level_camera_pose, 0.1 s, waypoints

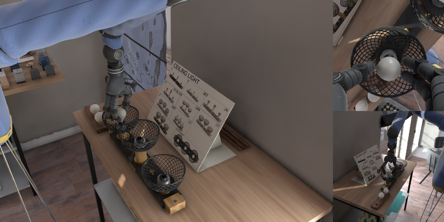R -200 723 1083, 0 100 0, -44 0 -90, 51, tips 0 -37 177, 15 36 178, -15 36 179. Base. Camera 877, -1 55 83, 100 2 0
R450681521500600500456500410051t500500500i500500500m500500500 B500500500

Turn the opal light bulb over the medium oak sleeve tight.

R450681521500600501477501403050i500499500m500501500
